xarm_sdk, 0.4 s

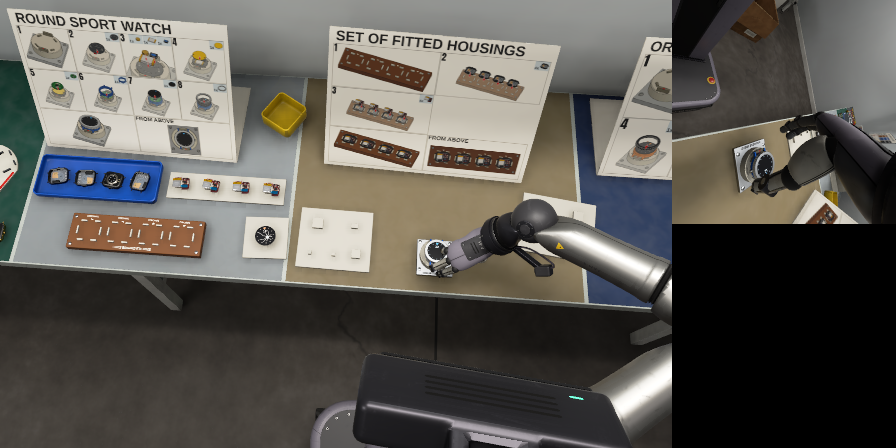R 401 -113 102, 26 2 -97, -38 92 -8, 70, tips 13 -2 105, 20 80 106, 5 81 105, -8 34 56. Base. Camera 65 110 1165, 36 0 -93, -3 -100 -1
arm.set_servo_cartesian([400.8, -112.9, 101.9, -175.3, 14.3, -156.3])
arm.set_gripper_position(735)
arm.move_thumb(12.8, -2.0, 104.6)
arm.move_index(20.1, 80.0, 105.6)
arm.move_middle(5.3, 80.6, 105.3)
arm.move_ring(-8.4, 33.9, 55.7)
base.move(0.0, 0.0, 0.0)

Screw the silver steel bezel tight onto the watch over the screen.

arm.set_servo_cartesian([371.0, -126.6, 120.3, -170.4, 28.5, -154.2])
arm.set_gripper_position(731)
arm.move_thumb(12.9, -1.9, 104.6)
arm.move_index(20.1, 80.2, 105.6)
arm.move_middle(5.2, 80.2, 105.7)
arm.move_ring(-8.4, 33.7, 55.3)
base.move(0.1, 0.1, 0.0)
